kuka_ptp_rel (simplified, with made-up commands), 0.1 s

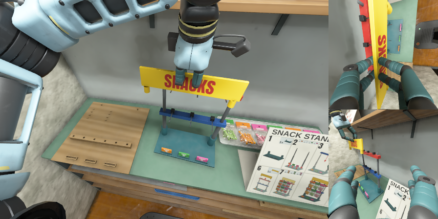R joints 53 137 -88 127 28 59 141, 332 -380 380, 74 67 -5, 67 -74 0, 112, tips 19 -66 131, 19 66 131, -19 66 131, -19 -66 131. L joints 115 18 -77 98 98 -103 76, 424 -2 454, 32 -2 -95, -94 10 -32, 2, tips 19 -3 126, 19 -22 133, -19 -21 134, -19 -4 123. Torso joints 782. Base. Head 10 48. Camera 130 11 660, 66 12 -74, 17 -98 0

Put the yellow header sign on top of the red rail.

R: PTP_REL {A1 0.01, A2 0.05, A3 0.01, A4 0.07, A5 0.00, A6 -0.02, A7 -0.01}
L: PTP_REL {A1 -0.17, A2 -1.79, A3 -0.46, A4 -3.61, A5 -0.92, A6 0.34, A7 -1.98}
L: GRIP(0.0)
